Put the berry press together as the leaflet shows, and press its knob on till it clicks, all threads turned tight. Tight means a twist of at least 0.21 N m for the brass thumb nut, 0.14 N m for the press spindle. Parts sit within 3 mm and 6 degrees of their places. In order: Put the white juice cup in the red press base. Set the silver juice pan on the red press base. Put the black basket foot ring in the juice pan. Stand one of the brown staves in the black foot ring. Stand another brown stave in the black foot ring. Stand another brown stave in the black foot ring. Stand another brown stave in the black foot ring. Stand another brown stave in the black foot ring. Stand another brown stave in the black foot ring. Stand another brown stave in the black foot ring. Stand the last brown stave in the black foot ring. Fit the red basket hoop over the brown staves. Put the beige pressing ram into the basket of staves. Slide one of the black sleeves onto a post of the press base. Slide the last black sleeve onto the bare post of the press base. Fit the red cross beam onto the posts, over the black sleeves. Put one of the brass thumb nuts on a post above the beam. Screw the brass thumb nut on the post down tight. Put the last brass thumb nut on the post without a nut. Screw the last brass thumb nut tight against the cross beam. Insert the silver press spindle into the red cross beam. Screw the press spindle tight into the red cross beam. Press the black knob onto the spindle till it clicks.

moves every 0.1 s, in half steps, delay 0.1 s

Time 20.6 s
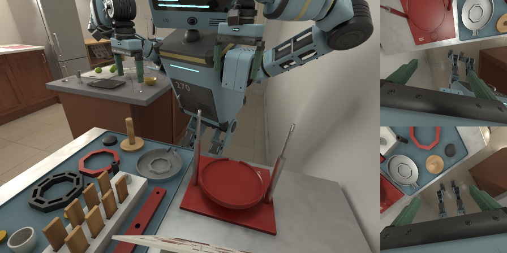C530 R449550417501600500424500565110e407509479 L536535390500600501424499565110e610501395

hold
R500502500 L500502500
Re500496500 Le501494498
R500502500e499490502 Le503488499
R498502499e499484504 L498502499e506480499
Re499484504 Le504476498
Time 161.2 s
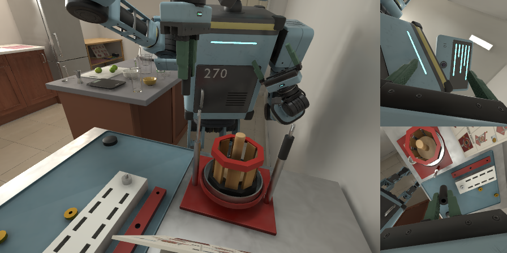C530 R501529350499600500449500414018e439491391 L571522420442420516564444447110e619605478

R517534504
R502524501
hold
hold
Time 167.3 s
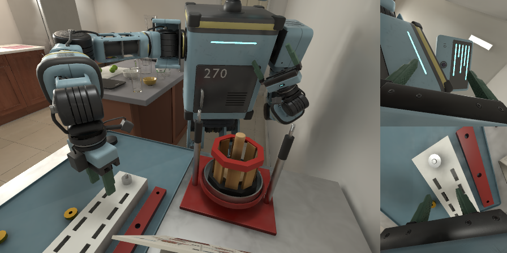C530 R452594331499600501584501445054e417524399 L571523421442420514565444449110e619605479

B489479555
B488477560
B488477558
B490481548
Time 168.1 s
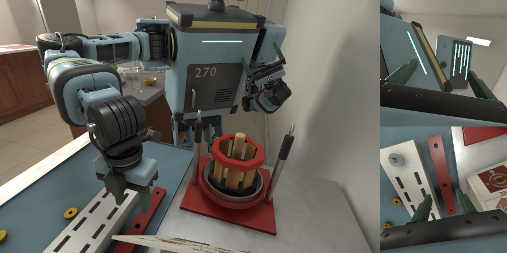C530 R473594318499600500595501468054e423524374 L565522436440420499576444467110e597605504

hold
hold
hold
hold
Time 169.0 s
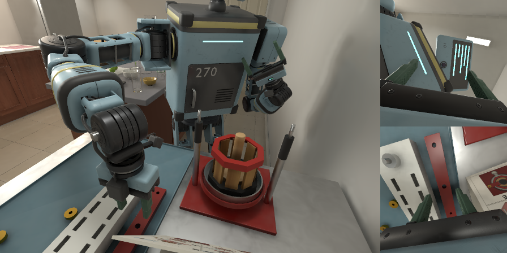C530 R474599318499600501595501468054e425526374 L566522436440420499575444466110e597605504

R499522502
hold
hold
hold
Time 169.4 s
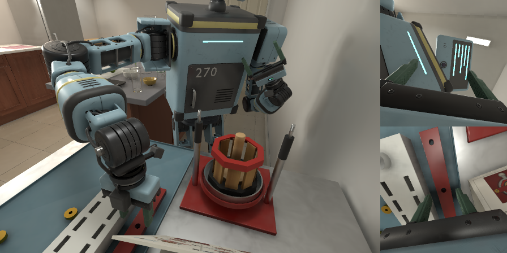C530 R474604318499600500595501468054e425528373 L565522436440420500575444467110e597605504

R499520497
R499540497
R500542500
R500528500
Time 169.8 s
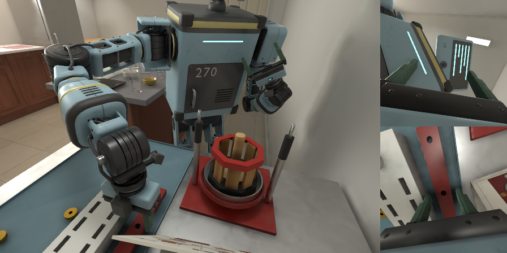C530 R474610317499600501595501468054e426530373 L566522436440420499575444466110e597605504

R500514500
hold
hold
R500500500500500500470
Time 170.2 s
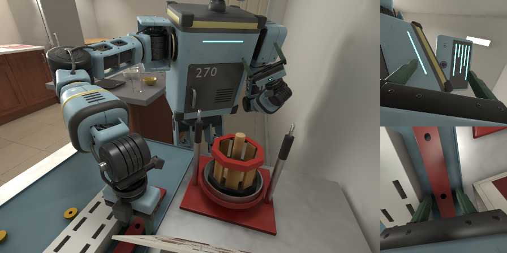C530 R474612317499600501595501468054e427532373 L566522436440420500575444467110e597605504

hold
hold
hold
R500494500
R500466500500504500500
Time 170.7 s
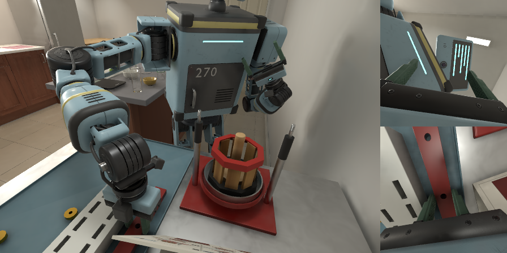C530 R474613317499600501595501468036e427532373 L566522436440420499575444466110e597605504

R503434499500510500500e491466503
R508414503500520500500
R514412507500530500500
R519412508500536500500
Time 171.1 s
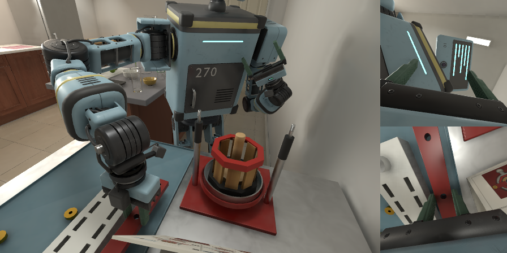C530 R474601318499600501592501460036e425527373 L565522436440420500575444467110e597605504

R524416511500536500500
R529420515500536500500
R535422516500536500500e511464495
R541426518500536500500e516464494
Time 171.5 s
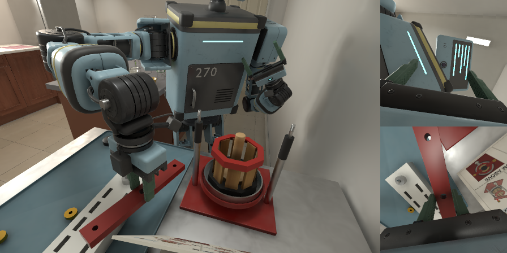C530 R479582320499600500577501436036e425520373 L565522435440420499575444466110e597605504

R547428520501536498500e520468492
R550430522501534498500
R549434524502534501500
R554432524500536500500
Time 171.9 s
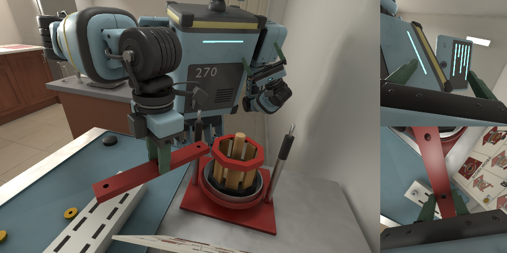C530 R489567324500600501556501417036e429513372 L566523435440420499576444466110e597605504

R555436526500536500500
R555436526500536500500
R554438524500536500500e538462494
R555440526500536500500e542460495
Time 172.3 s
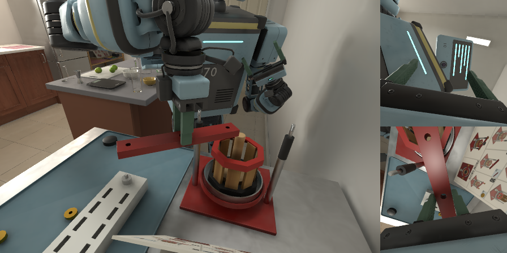C530 R501553330499600501531501405036e436507370 L566522436440420500575444466110e597605504

R560440526500536500500e544462496
R563448528500536500500e551468493
R565454530500536500500e551470496
R571468531500536500500e552472499
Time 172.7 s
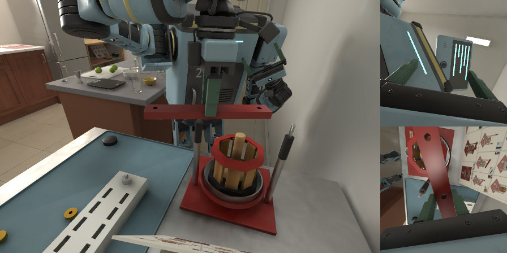C530 R514540335499600501504501400036e447498369 L566523435440420499576444466110e597605504

R575486532500534500500e556480497
R571514531500530500500e551496493
R560532526499524497500e539506493
R535538516501512498500e521512495
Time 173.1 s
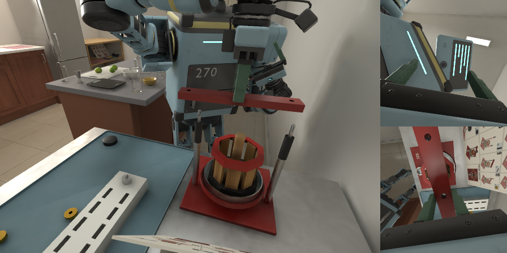C530 R530538342499600501478501402036e459495368 L566523436440420499576444466110e597605504

R511536505500504500500e506514495
R500520500e499508497
Re498504499
hold
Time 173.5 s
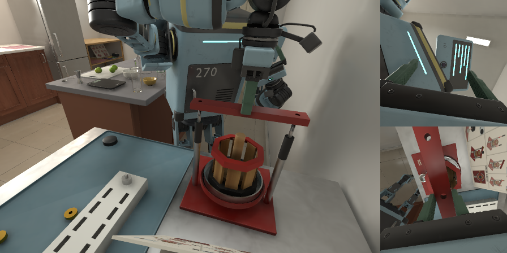C530 R534545345499600501472500404036e461497366 L566523435440420499575444466110e597605504

hold
R500506500
R500514500
R500516500
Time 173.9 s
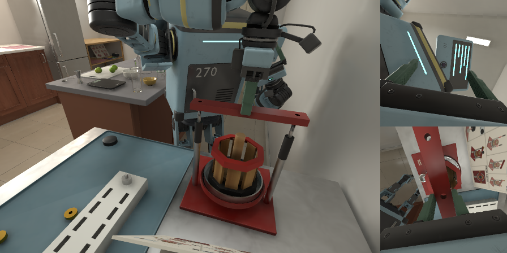C530 R534545345500600501472500404036e461497366 L566522436440420499575444466110e597605504

R500510500
R500504500
hold
hold
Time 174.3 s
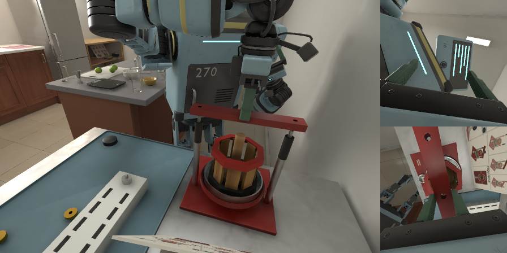C530 R534549345500600501472500404036e461499366 L566522436440420499575444466110e597605504

R500514500
R500530500
R499530502
R500520500
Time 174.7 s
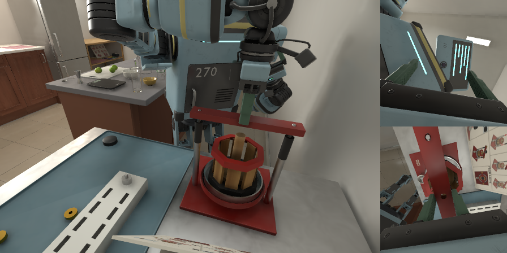C530 R534552345499600501472501404036e461501365 L566522436440420499575444466110e597605504

R500516500
hold
hold
R500508500
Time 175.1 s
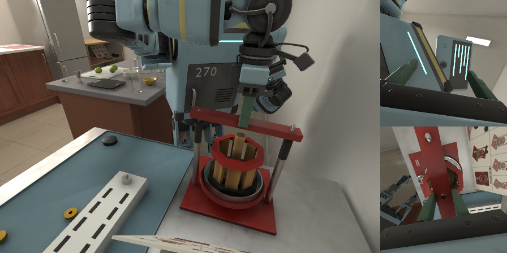C530 R534553345500600500472500404036e461501365 L565523436440420499575444466110e597605504

R499500502501500498500
R499496502499500497500
R500494500499500494500e488492504
R500492500497500493500
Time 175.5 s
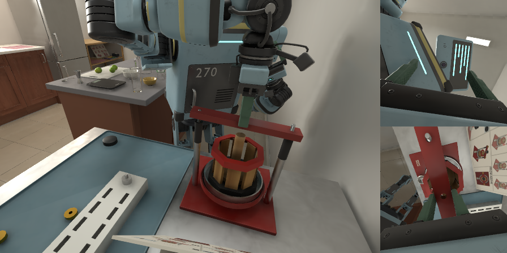C530 R535553345501600501472501404036e460501365 L566523435440420499576444466110e597605504

R499494502497500493500
hold
hold
R500496500
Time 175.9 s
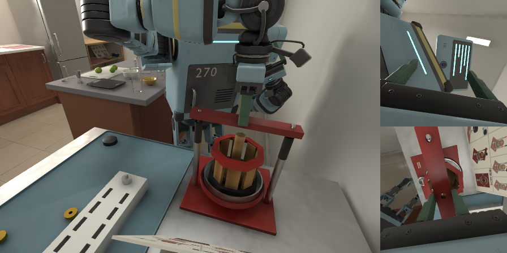C530 R534552345504600499472501404036e458501366 L565522436440420500575444467110e597605504

hold
hold
R500494500499500497500
R500492500497500493500
R500490500497500493500
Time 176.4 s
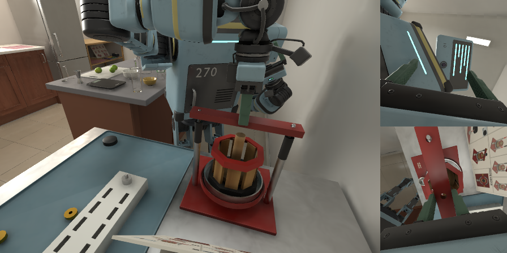C530 R534551345506600499472501404036e457500366 L566522436440420499575444466110e597605504

R500492500499500494500
R500494500
hold
hold
